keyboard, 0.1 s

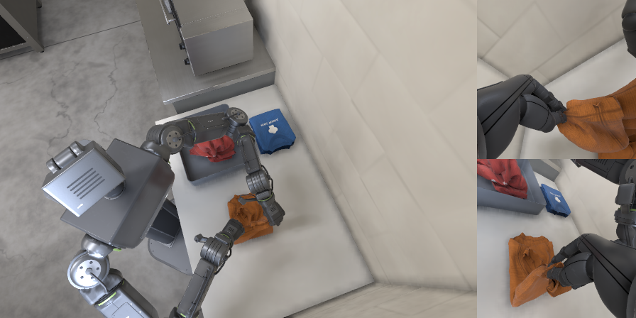R -75 1020 147, 0 100 -1, 51 1 86, 0, tips 14 38 104, 18 49 106, 3 40 105, -11 38 102, -23 40 91. L 73 1020 178, 2 99 -11, -57 10 81, 0, tips 13 -34 104, 19 -43 106, 3 -40 105, -10 -38 102, -23 -40 92. Base. Camera 1208, -5 92 40, 100 5 0

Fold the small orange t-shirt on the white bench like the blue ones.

R> a2 f5 w11 L> a2 f5 w12
